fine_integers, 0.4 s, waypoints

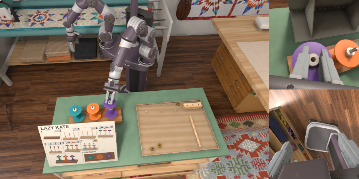R 205 -418 1031, 0 0 -100, -93 -38 0, 94. L 537 167 1067, 68 16 -71, 24 -97 1, 22. Base. Camera 993 588 2021, -53 -28 -80, -50 87 2
20452,-41832,103071,26044,-17508,7,9400,53705,16665,106733,-28138,-3420,-11533,2244,0,0,0

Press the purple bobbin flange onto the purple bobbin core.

20460,-41857,103038,26044,-17509,16,9400,53639,16690,106045,-28139,-3418,-11542,0,9,19,-5
